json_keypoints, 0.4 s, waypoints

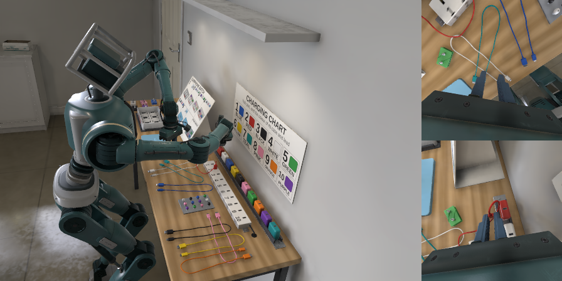R 573 96 94, 7 60 -80, 100 -1 8, 11. L 326 37 123, 3 -4 -100, -80 -60 0, 26. Base. Camera 34 -1231 910, 31 82 -49, 94 -32 6
{"right": {"points": [564.0, 23.3, 189.0, 557.3, 95.7, 92.3, 588.4, 95.3, 94.9]}, "left": {"points": [322.4, 41.9, 243.3, 308.0, 23.2, 123.5, 344.6, 50.5, 123.5]}, "base": [0.0, 0.0, 0.000]}

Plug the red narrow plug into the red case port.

{"right": {"points": [565.2, 22.3, 186.0, 564.3, 94.9, 90.0, 584.3, 94.7, 91.7]}, "left": {"points": [322.2, 42.1, 243.3, 307.8, 23.3, 123.5, 344.4, 50.6, 123.5]}}
